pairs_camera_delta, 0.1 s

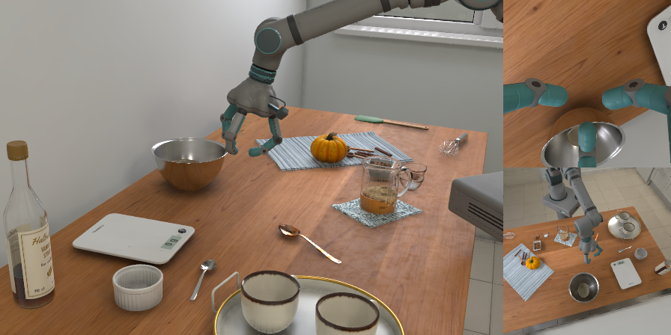R -33 -37 1432, -29 90 33, -95 -24 -21, 43, tips 0 -34 163, 26 15 161, -26 15 161. Camera 636, 3 -93 -36

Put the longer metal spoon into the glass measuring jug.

position x=+36 y=+25 z=-36 rotation rx=+0.4 ry=-3.9 rz=-5.0 grip=-3 thumb thumb_x=+0 thumb_y=+4 thumb_z=-2 index index_x=+1 index_y=+0 index_z=+0 middle middle_x=+0 middle_y=+0 middle_z=+0
